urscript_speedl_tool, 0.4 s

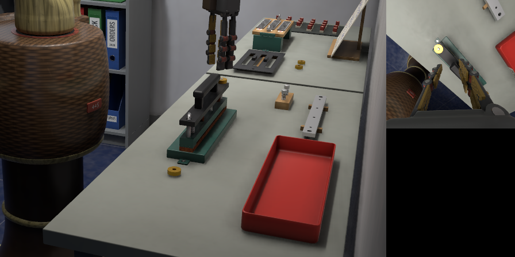R 81 397 1510, 0 100 -1, 55 -1 -83, 46. Base. Camera 574, 2 36 93, 100 -5 0

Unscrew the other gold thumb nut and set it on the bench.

speedl(in_tool([0.095, -0.093, 0.092, -0.01, -0.01, 1.16]), a=5)
rq_move(166)
set_base([0.000, 0.000, 0.000])
